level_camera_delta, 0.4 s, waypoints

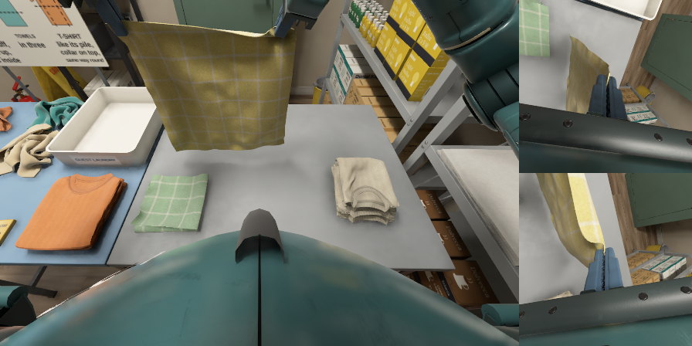R 41 145 446, -23 80 55, 6 -55 83, 2. L -258 144 450, 0 93 37, 0 -37 93, 2. Base. Head 0 53. Camera 1345, 0 79 61, 100 0 0

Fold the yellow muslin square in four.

R509500500500501499498 L509501500500500500498 B500499500
